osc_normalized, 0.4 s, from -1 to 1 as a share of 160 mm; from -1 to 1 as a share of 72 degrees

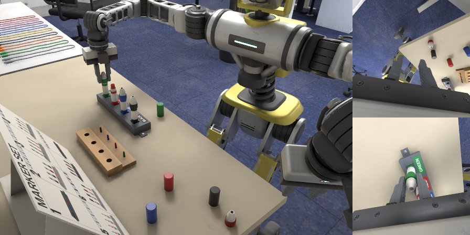R 310 -449 104, 0 0 -100, -94 34 0, 24. L 453 322 209, -31 -22 -92, 58 -82 0, 35. Base. Camera 854 387 601, -62 -54 -57, -66 75 1

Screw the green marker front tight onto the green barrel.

[-0.001, 0.002, -0.002, 0.001, -0.002, -0.669, 0.67, 0.000, 0.000, 0.000, 0.000, 0.000, 0.000, 0.35, 0.000, 0.000, 0.000]
